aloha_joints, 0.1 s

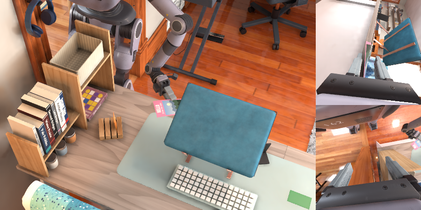R joints 141 1 -89 81 -39 98 -95, 275 46 476, 0 0 -100, 0 100 0, 94. L joints 40 65 -111 92 -25 -95 62, 344 572 3, 62 78 -10, 7 8 99, 36. Torso joints 374. Camera 1550 1022 1510, -59 -25 -77, -42 91 2
[0.700, 1.139, -1.942, 1.608, -0.434, -1.653, 1.080, 0.39, 2.466, 0.010, -1.553, 1.407, -0.684, 1.716, -1.666, 1.00, 0.374]

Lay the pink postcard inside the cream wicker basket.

[0.700, 1.140, -1.941, 1.609, -0.434, -1.653, 1.080, 0.00, 2.466, 0.010, -1.552, 1.407, -0.684, 1.717, -1.666, 1.00, 0.374]
